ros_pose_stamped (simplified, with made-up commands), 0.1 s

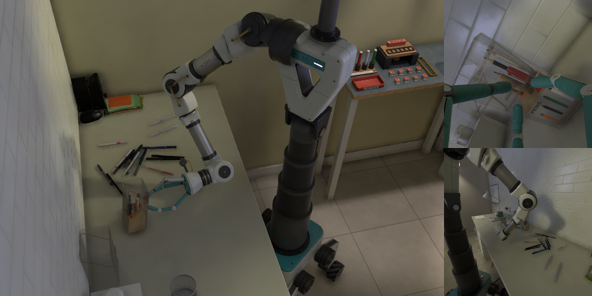R 479 -321 116, 91 -41 -4, -4 2 -100, 34, tips 0 -17 196, 23 13 199, -23 13 199. Base. Camera 1171 600 1554, -53 -44 -72, -65 76 0
pose: {position: {x: 0.4794, y: -0.3210, z: 0.1156}, orientation: {x: -0.393, y: 0.605, z: -0.581, w: 0.376}}
gripper: {position: 0.0337}
thumb: {thumb_x: 0.0000, thumb_y: -0.0166, thumb_z: 0.1960}
index: {index_x: 0.0233, index_y: 0.0134, index_z: 0.1995}
middle: {middle_x: -0.0230, middle_y: 0.0127, middle_z: 0.1991}
base: {forward: 0.0000, left: 0.0000, turn_left: 0.000}

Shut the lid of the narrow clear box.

pose: {position: {x: 0.4400, y: -0.3043, z: 0.1364}, orientation: {x: -0.431, y: 0.661, z: -0.517, w: 0.332}}
gripper: {position: 0.0330}
thumb: {thumb_x: 0.0000, thumb_y: -0.0156, thumb_z: 0.1960}
index: {index_x: 0.0223, index_y: 0.0134, index_z: 0.1995}
middle: {middle_x: -0.0232, middle_y: 0.0127, middle_z: 0.1990}
base: {forward: 0.0001, left: 0.0001, turn_left: 0.000}
